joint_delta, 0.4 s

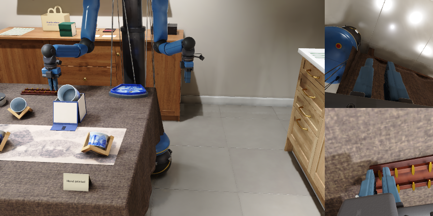R joints 23 10 94 0 -104 -24, 462 -382 829, 0 0 -100, 2 -100 0, 15. L joints 36 -6 117 0 -111 -114, 331 399 858, 0 0 -100, 98 21 0, 22. Torso joints 700. Base. Camera 2149 398 1515, -90 -7 -42, -8 100 0

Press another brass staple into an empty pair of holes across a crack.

R500498472500530491501 B500500500
